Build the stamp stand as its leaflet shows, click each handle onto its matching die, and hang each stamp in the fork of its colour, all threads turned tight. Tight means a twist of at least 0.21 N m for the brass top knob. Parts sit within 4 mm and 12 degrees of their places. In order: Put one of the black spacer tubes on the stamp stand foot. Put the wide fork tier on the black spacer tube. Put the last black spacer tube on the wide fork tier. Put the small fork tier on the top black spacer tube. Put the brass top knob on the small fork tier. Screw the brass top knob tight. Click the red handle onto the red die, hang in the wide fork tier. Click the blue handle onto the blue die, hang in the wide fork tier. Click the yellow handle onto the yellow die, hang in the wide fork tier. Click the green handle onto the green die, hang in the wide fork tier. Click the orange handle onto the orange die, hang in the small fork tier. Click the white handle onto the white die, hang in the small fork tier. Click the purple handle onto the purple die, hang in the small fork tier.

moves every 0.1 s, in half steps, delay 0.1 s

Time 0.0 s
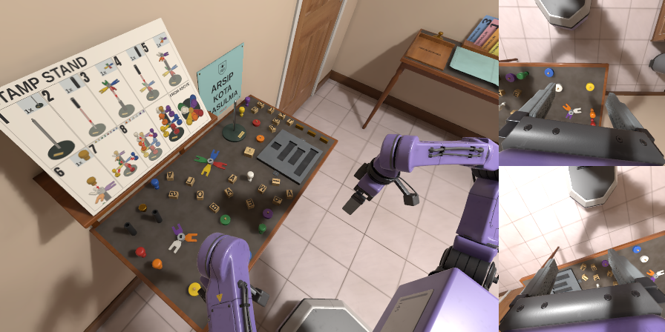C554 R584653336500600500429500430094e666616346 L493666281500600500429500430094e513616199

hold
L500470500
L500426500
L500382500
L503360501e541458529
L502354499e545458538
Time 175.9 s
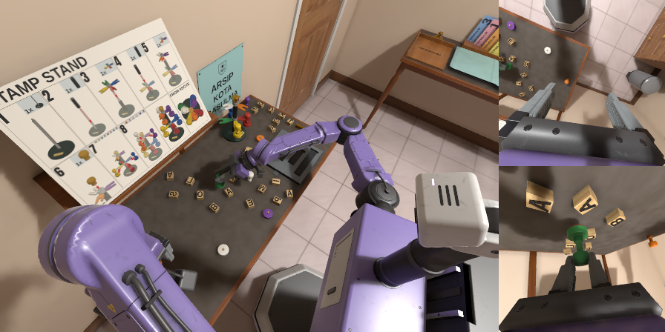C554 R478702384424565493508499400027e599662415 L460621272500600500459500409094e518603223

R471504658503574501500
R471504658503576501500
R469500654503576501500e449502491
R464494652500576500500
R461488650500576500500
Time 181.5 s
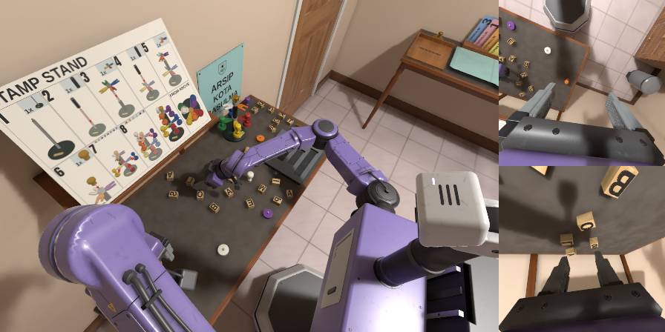C554 R458705374430571507491501400048e573661407 L460621272500600500459500409094e518603223

R465502357498454496500
R466502359501454497500
R467502356501454497500e434506445
R468500358501456497500e433510439
R468500358499456498500e432514433
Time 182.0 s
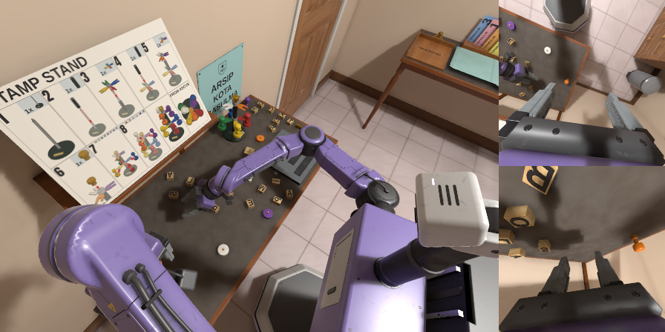C554 R451706346433573485523501403048e560662398 L460621272500600500459500409094e518603223

R466500359499454498500e433516425
R465504362499454498500e436522417
R465506371501454497500e440526411
R469510389502456499500
R479510424500468500500
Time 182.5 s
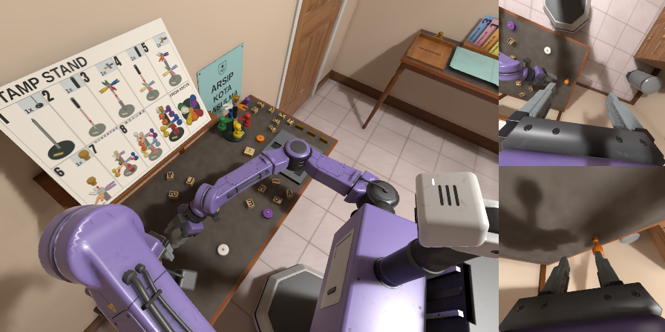C554 R444706317443574465552500415048e546666382 L460621272500600500459500409094e518603223

hold
R497502488
hold
hold
hold
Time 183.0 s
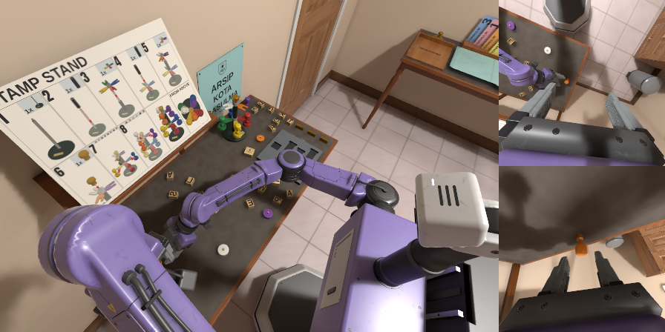C554 R441708308448574457564500423048e542668374 L460621272500600500459500409094e518603223

hold
hold
R499498503
hold
hold
hold
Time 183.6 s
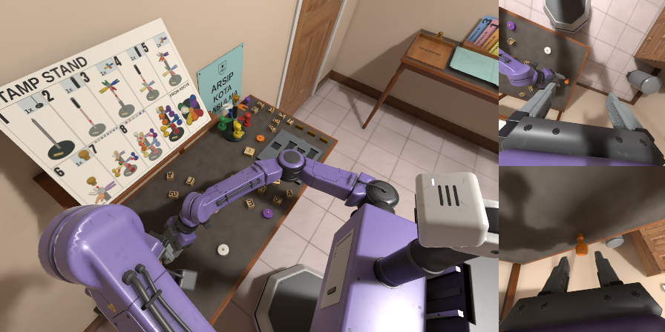C554 R441708308448574457564500423048e542668374 L460621272500600500459500409094e518603223

hold
R500500500
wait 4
R502500499
hold
hold
hold
R481520483502500499500
R462538467
R455552457
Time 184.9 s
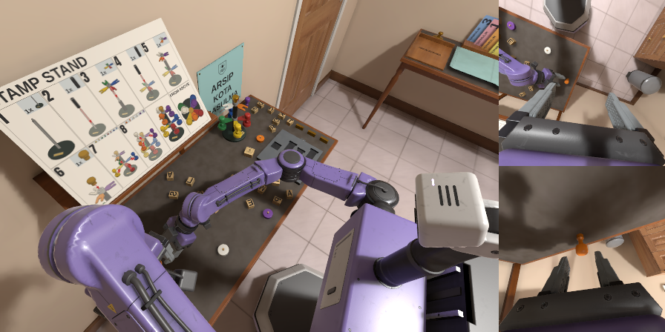C554 R441708308448574457564500423048e541668374 L460621272500600500459500409094e518603223

R460548463
R476534478
hold
R496506497
hold
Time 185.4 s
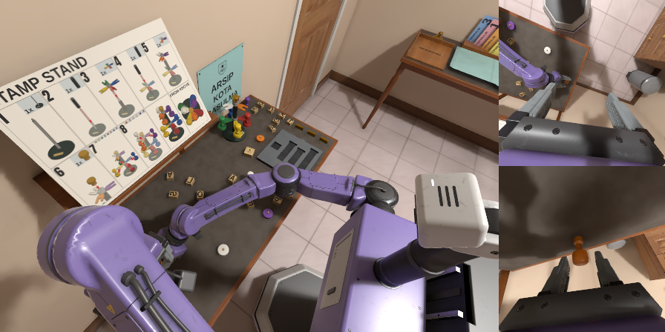C554 R434716302449575458564500423048e537672362 L460621271500600500459500409094e518603223

hold
hold
R500500500500500500460
R500498500500500500460
R500498500500500500460
